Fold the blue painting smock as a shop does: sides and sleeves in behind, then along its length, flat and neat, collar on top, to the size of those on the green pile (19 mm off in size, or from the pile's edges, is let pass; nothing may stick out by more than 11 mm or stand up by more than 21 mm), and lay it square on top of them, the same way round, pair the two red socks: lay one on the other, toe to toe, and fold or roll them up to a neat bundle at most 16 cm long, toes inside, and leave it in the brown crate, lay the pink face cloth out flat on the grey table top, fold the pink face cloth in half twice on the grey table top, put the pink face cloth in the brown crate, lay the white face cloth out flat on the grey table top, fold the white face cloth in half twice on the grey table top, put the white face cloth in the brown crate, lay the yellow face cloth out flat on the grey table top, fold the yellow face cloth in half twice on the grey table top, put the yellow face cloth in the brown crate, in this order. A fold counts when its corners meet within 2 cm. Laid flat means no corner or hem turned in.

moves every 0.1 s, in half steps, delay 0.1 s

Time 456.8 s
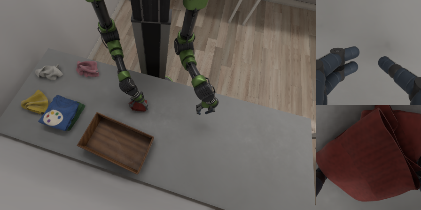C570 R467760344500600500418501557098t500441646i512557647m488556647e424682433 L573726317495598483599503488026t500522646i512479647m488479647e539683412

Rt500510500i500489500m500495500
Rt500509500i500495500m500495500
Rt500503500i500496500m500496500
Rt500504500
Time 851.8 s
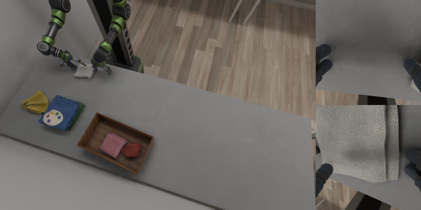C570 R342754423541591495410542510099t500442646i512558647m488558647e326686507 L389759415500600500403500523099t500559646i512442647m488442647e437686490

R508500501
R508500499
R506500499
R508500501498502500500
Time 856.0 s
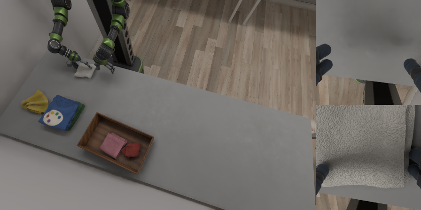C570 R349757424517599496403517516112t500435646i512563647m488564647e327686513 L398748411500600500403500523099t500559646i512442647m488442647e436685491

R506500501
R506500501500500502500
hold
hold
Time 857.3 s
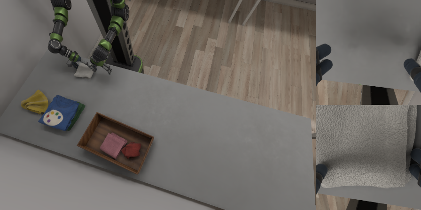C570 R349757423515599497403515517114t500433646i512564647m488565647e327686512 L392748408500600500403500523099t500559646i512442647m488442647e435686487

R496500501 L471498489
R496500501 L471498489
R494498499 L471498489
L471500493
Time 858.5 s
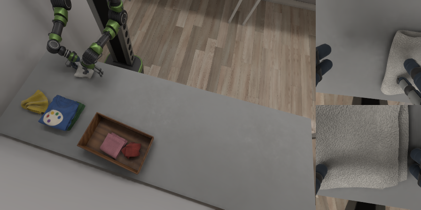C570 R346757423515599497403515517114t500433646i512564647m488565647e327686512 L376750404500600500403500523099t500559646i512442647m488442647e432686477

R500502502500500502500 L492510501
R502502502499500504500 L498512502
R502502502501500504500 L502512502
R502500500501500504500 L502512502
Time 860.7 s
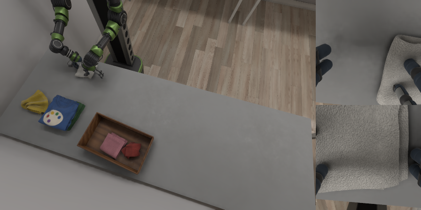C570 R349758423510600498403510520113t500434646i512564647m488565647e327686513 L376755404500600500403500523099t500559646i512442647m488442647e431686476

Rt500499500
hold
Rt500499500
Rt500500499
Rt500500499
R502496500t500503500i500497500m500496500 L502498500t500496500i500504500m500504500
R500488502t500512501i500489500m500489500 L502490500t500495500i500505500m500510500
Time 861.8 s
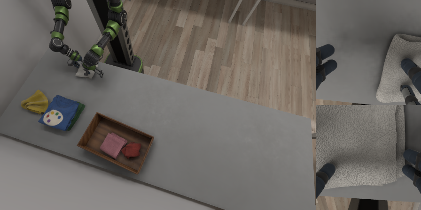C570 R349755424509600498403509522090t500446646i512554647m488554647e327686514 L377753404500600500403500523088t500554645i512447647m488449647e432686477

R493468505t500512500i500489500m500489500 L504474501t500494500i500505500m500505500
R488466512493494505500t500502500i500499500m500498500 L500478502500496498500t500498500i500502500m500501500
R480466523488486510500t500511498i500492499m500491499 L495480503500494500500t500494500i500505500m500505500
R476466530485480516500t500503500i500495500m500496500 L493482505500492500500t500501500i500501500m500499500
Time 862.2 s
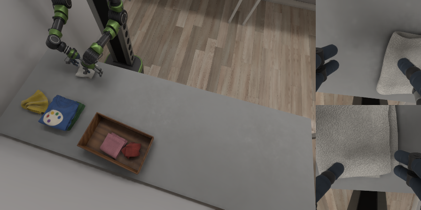C570 R347748425507600495402508519069t500457646i512543647m488543647e327686518 L377748404500600500402500521079t500549645i512452647m488452647e432686478

R474466534483478515500t500511499i500492499m500492499 L493484507500490500500t500501500m500499500
R474468534483478517500t500499500i500499500m500499500 L493484507500490500500i500499500
R472468534483478517500t500498500 L493486507500490500500
R472466532483478517500i500501500 L493484507500492500500
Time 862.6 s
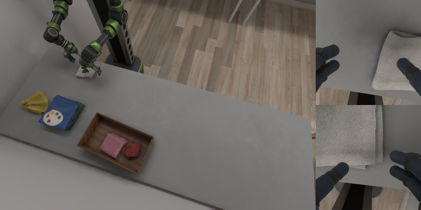C570 R343743430500599487400501507055t500465645i512537646m488536646e327685525 L376745405500600500401500516079t500549646i512453647m488452647e432686478

R474468532485478516500 L493486507500492500500
R484478532485476518500 L491490507500490500500
R496490534484472520500 L490494508500488500500
R504498535482470519500 L490496510500488500500
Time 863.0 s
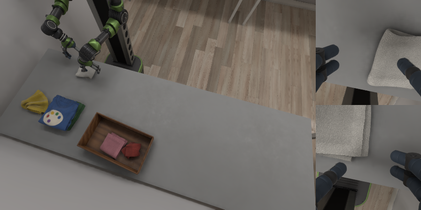C570 R338738435493597476401491494059t500461645i512538646m488537646e328683533 L374743405500600500401500511080t500549645i512452647m488452647e433686479

R504500535482470519500 L490496512500490500500
R504500535482470519500 L488496510498490500500
R504500533484470520500 L488496510498490500500
R506500534484470520500 L488498510500488500500
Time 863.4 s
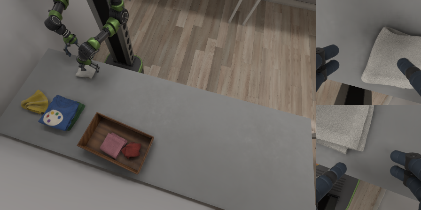C570 R338738441487592464405477477059t500461645i512538646m488538646e326680543 L372743407501600500400501504080t500549645i512452647m488452647e433686481

R506500536484470520500 L490498510500488502500
R504500535482468519500 L490498510500488502500
R504502533482470519500 L490498512500490500500
R511506528484472522500 L486500512500490500500
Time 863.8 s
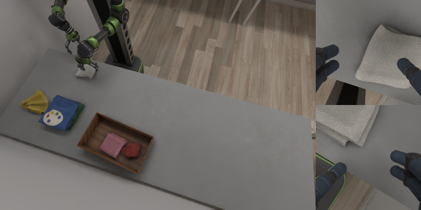C570 R339738446484586452415463463060t500461645i512538646m488538646e321677552 L370742409500600500400500497080t500549645i512452647m488452647e434686482

R520510524483476526500 L486502512500490500500
R525514521483478528500 L484502511500490500500
R527516519483480528500 L484504511500492500500
R527516521483480526500 L482504511500492500500
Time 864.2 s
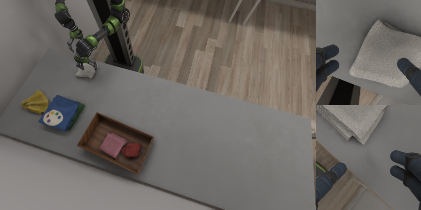C570 R342739450480578440428447455060t500461645i512538646m488538646e310673555 L368743411501600500400501490080t500549645i512452647m488452647e435686482

R527514521483480526500 L484504511500492500500
R527514519481478525500 L484504511500490502500
R527514519483478526500 L483504513500490502500
R527516519483478526500 L486504512500492500500
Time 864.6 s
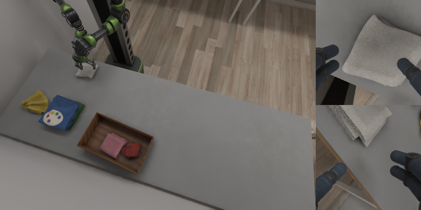C570 R346742454476567430444432453060t500461645i512538646m488538646e294672548 L364743412500600500401501485080t500549645i512452647m488452647e435686482

R529516517483480526500 L486504512500492500500
R532526514483484526500 L486506510500492500500
R535534508483488526500 L486510508
R538540504484490524500 L488514508500494500500
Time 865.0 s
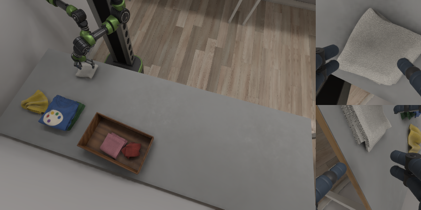C570 R351745456476555420462419455060t500461645i512538646m488538646e286674533 L361744414501600500402501480080t500549645i512452647m488452647e435686482

R538542503484492524500 L488514508
R538542503484492524500 L488514508500494500500
R538542503484492524500 L488514508498494502500
R538542503484492524500 L488514508500494502500
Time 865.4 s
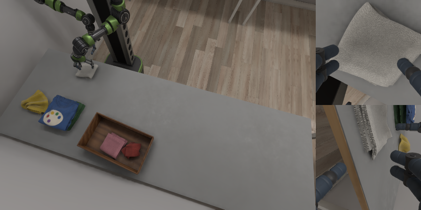C570 R358752457473543413477410463060t500461645i512538646m488538646e292679521 L359747416501600501403501477080t500549645i512452647m488452647e435686482

R536540502486492522500 L490514508500494500500
R524528502491494515500 L493508507
hold
hold
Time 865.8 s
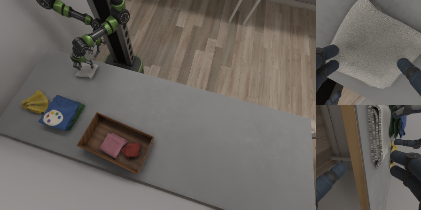C570 R364759457473530409492405471060t500461645i512538646m488538646e304683514 L357750417501600500404501473080t500549645i512452647m488452647e435686482

hold
L498502502t500496500i500504500m500504500
L496504501t500495500i500505500m500505500
R502500502 L496506501t500495500i500505500m500505500
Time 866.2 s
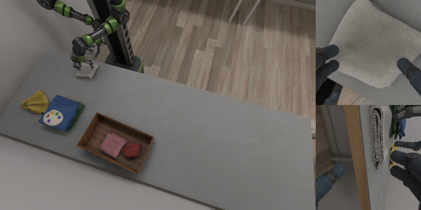C570 R364759457473530409492405471060t500461645i512538646m488538646e303683514 L357750417501600500404501473079t500549645i512453647m488452647e435686481

L495506503t500495500i500505500m500505500
L495506503t500495500i500505500m500505500
L495506503t500495500i500505500m500505500
L495506503t500494500i500505500m500505500
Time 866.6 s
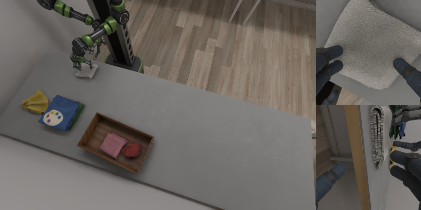C570 R364759457473531409492405471060t500461645i512538646m488538646e304683514 L356751417501600500404501473067t500542646i512459647m488458647e434686481

L495506503t500498500i500502500m500502500
L495506503
L495506503
L498508502
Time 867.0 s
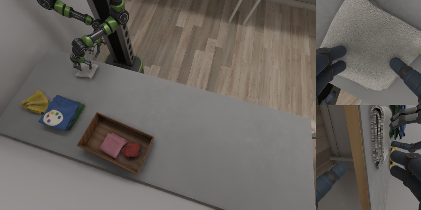C570 R364759457473531409492405471060t500461645i512538646m488538646e304683514 L355753417501600500404501473059t500538646i512462647m488462647e434686480

L498510502
L500512502
L500514502
L502514500
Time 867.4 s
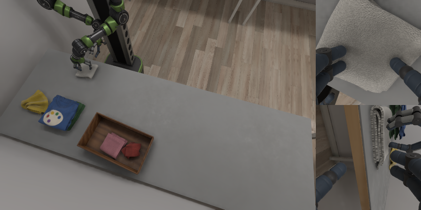C570 R364759457473531409492405471060t500461645i512538646m488538646e304683514 L354754417501600500404501473059t500539645i512462647m488462647e433686480

L502514500
hold
hold
hold
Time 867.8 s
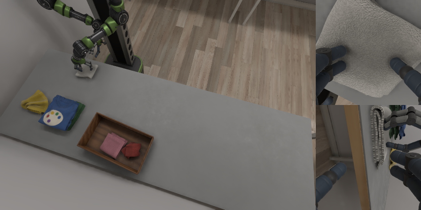C570 R364759457473531409492405471060t500461645i512538646m488538646e304683514 L354757417501600500404501473059t500539645i512462647m488462647e433686480

L499502504500512502500i500499500
L499502506500524502500t500501500
L499500508500532500500
L499500508500534500500
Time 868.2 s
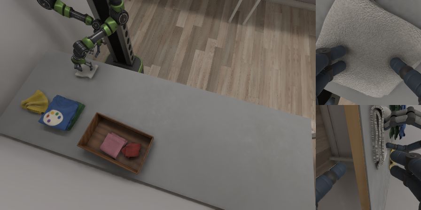C570 R364759457473531409492405471060t500461645i512538646m488538646e304683514 L354757418500600500402500479060t500539645i512462647m488462646e433686480

L499500508500534500500
L499502508500534500500
L501502508500534500500
L501502508500534500500
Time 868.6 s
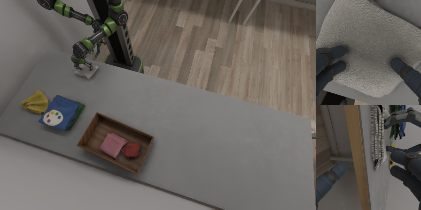C570 R364759457473531409492405471060t500461645i512538646m488538646e304683514 L354757419500600500400500502060t500539645i512462647m488462646e432686478

L501500508500534500500
L499500508500534500500
L498500510502534500500
L498502512502534500500
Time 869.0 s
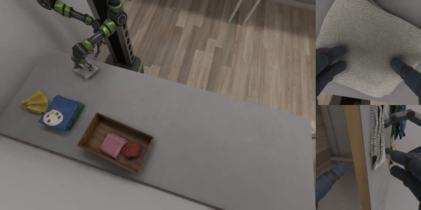C570 R364759457473531409492405471060t500461645i512538646m488538646e304683514 L354757420500600500402500520060t500539645i512462646m488462646e431686477

L498502514500534500500
L500500514500534500500
L498500514500534500500
L498500514502534500500
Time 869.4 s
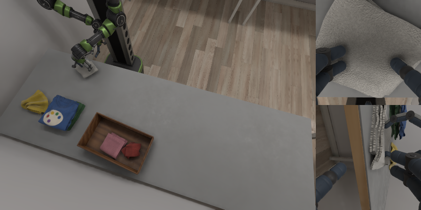C570 R364759457473531409492405471060t500461645i512538646m488538646e304683514 L353757422500600500409500542060t500539645i512462646m488462646e429686475

L498502514500534500500
L500502514500534500500
L500500514500534500500
L500500514502534500500i500501501m500500501
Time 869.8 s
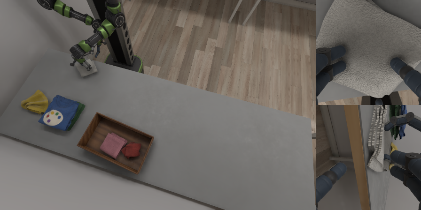C570 R364759457473531409492405471060t500461645i512538646m488538646e304683514 L353757424500600499419500558060t500539645i512462646m488462646e427686474

L498500514502534500500
L497500516500536500500
L497502516500536500500i500501500
L497502516500536498500
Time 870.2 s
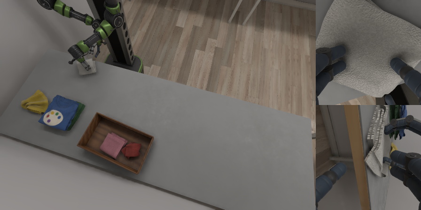C570 R364759457473531409492405471060t500461645i512538646m488538646e304683514 L352757426500600500433500574060t500539645i512462647m488462647e425686472

L497500516502536498500
L498500514500538500500
L498502514500538500500i500501499
L497502516500536500500m500500499
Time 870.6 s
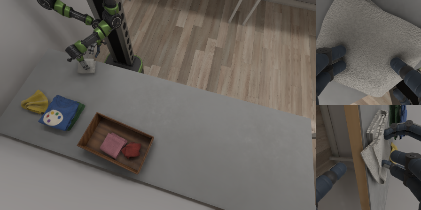C570 R364759457473531409492405471060t500461645i512538646m488538646e304683514 L352757429500600500454500589060t500539645i512462647m488462647e422685470

L499500518502526500500
L501500518502516500500
L503502519500508498500
L503502519500506498500
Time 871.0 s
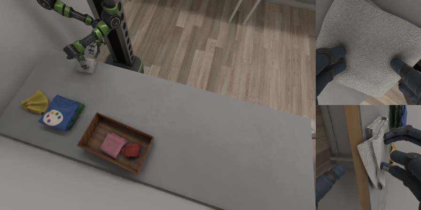C570 R364759457473531409492405471060t500461645i512538646m488538646e304683514 L351757431500600500467500594060t500539645i512462646m488462646e421685470

L504500515
L503500509
hold
hold
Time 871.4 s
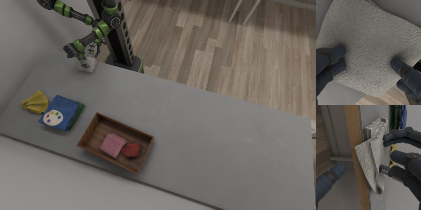C570 R364759457473531409492405471060t500461645i512538646m488538646e304683514 L351757434501600500470500595060t500539645i512462646m488462646e422685471

R501502496 Li500500501
R497506491
R498508489
R498508489
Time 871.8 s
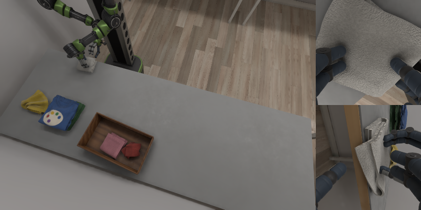C570 R363760456473531409492405471060t500461645i512538646m488538646e304683515 L351757434501600500470500595060t500539645i512462647m488462646e422685471

R496506487 Lm500499501
R494502485
R495500483 Lm500500501
R495500483
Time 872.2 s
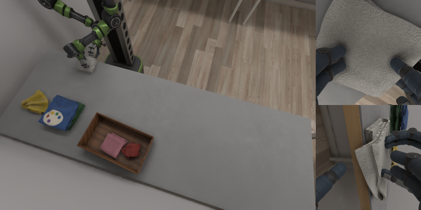C570 R363761453473531409492405471060t500461645i512538646m488538646e304683516 L351757434501600500470500595060t500539645i512462647m488462647e422685471

R495500483
R497500483
R497500483 Lt500501501i500500499
R496500485
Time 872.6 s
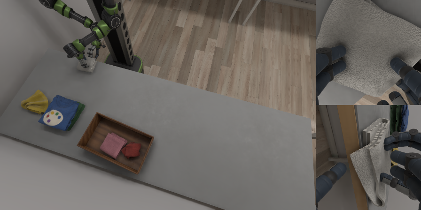C570 R362761450473531409492405470060t500461645i512538646m488538646e305683517 L351757434501600500470500595060t500539645i512462647m488462647e422685471

hold
R499500496 Lm500500499
hold
hold
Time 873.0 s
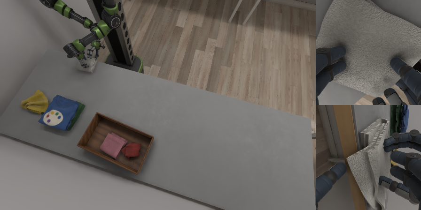C570 R361761448473531409492405470060t500461645i512538646m488538646e305683518 L351757434501600500470500595060t500539646i512462646m488462647e422685471

Lt500500499
R502498502t500504500i500496500m500496500
Rt500505500i500495500m500495500 Li500500501
R502496502
Rt500505500i500495500m500495500
R502496502t500505500i500495500m500495500 Lt500501500m500500501
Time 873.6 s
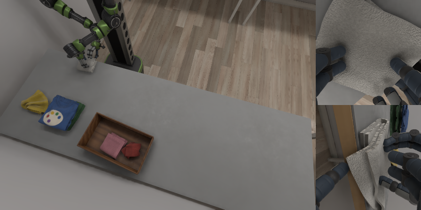C570 R361761448473531409492405471051t500465645i512534646m488533646e305683518 L351757434501600500470500595060t500539645i512462647m488462646e422685471

Ri500495500m500495500
R502496502t500505500i500495500m500495500
Rt500505500i500495500m500495500
R502496502i500495500m500495500
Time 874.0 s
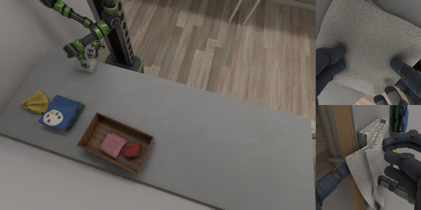C570 R361761448473531409492405471042t500470645i512529647m488529646e305683518 L351757434501600500470500595060t500539645i512462647m488462647e422685471

R502496502t500504500i500495500m500495500
R502496502t500504500i500495500m500495500
R502496502t500504500i500495500m500495500
R502496502t500504500i500495500m500496500
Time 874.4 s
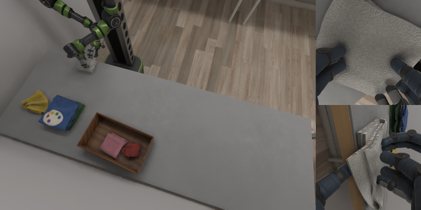C570 R361760448473531409492405471031t500475645i512523646m488523646e305683518 L351757434501600500470500595060t500539645i512462647m488462647e422685471

Rt500504500i500495500m500495500
R502496502t500504500i500495500m500496500 Lt500501501
Rt500504500i500495500m500496500
R502496502t500504500i500495500m500495500
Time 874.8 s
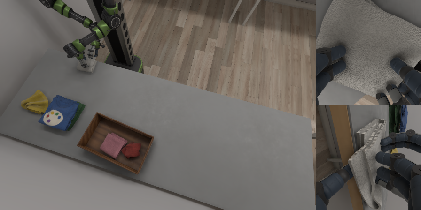C570 R361760448473531409492405471021t500480645i512518647m488518646e304683518 L351757434501600500470500595060t500539645i512462647m488462647e422685471

Rt500504500i500495500 Lm500500499
R500496502t500504500i500495500m500495500
R500496502t500504500i500495500m500495500
R502496502t500504500i500495500m500495500
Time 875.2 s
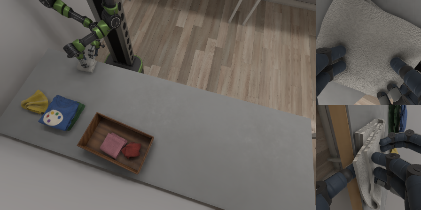C570 R361759448473531409492405471010t500485645i512512647m488513646e304683518 L351757434501600500470500595060t500539646i512462647m488462646e422685471

Rt500504500i500495500m500495500 Lt500500499i500500499
Rt500505500i500494500m500495500
Rt500505500i500494500m500494500 Lm500500501
Rt500506499i500493499m500493499
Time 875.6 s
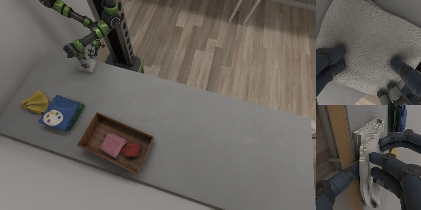C570 R361759449473531409492405471004t500487646i512508648m488509647e304683518 L351757434501600500470500595060t500539645i512462646m488462646e422685471

Rt500501499i500492498m500492499
Rt500504498i500494498m500494498
Rt500508497i500492497m500493497 Li500500501
Rt500514495i500490495m500491495 Lt500501501
Rt500516493i500488494m500489494
Rt500515494m500489495 Li500501501
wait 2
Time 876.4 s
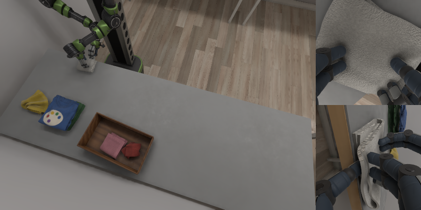C570 R361759449473531409492405471002t500487646i512506648m488507648e304683518 L351757434501600500470500595060t500539646i512462647m488462647e422685471

L500496500
R500498500 L500488498
L500482498
R500496500 L500478498i500500499m500499500
L500478498t500500499
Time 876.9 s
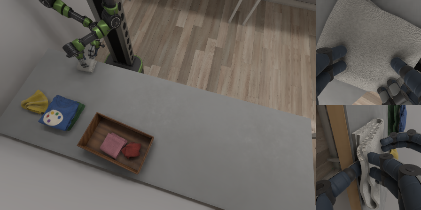C570 R361758448473531409492405471002t500487646i512506648m488507648e304683518 L351755433501600500470500595060t500540646i512463647m488462647e422685471

R502496502 L498478498
R502494502 L498478489t500499500i500499500
R502488500 L495478481
R502486498502500498500 L494478475
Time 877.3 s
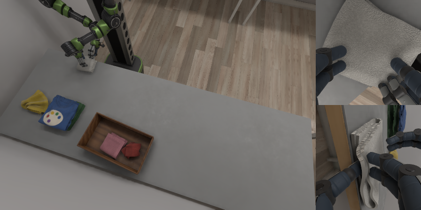C570 R361758448473531409492405471002t500487646i512506648m488507648e303683519 L351751432501600500470500595060t500539645i512463646m488462647e422685470

R500484498 L495478473
R500484498 L495480473
R500484498502500500500 L495478471
R502484498504500501500 L495478473
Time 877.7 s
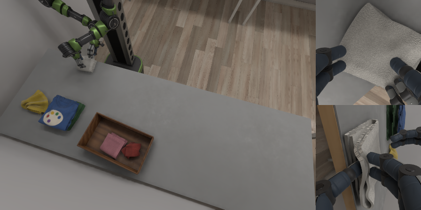C570 R361755448473532409491405469002t500487646i512506648m488507648e302682520 L349747426501600500470500595060t500539646i512462647m488462647e419684467

R502484498 L495478473
R503486496502502498500 L495482473
R503486494504502499500 L495488473
R503486492504504499500 L496494475
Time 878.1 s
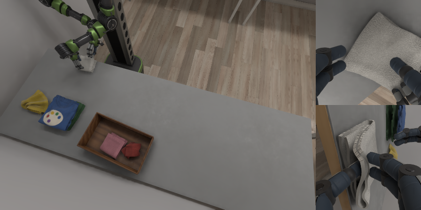C570 R362752447473534410490406467002t500487646i512506648m488507648e302682520 L349744422501600501470500595060t500539646i512462647m488462647e417683464

R503486492504504499500 L494494475
R505488493504504499500 L496496475
R503488492504504499500 L495494473
R503488492504504499500 L495494473
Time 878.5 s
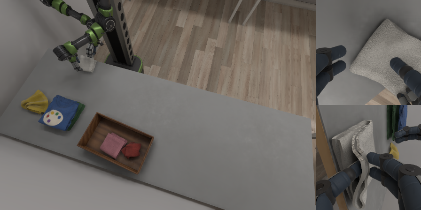C570 R362750446471537412489407465002t500487646i512506648m488507648e303682521 L347743417501600501470500595060t500539646i512462647m488462647e414682461

R503488492506506499500 L496496475
R503490492506506499500 L496496479
R504494489505506497500 L498498486
R504498489505506497500 L498498489
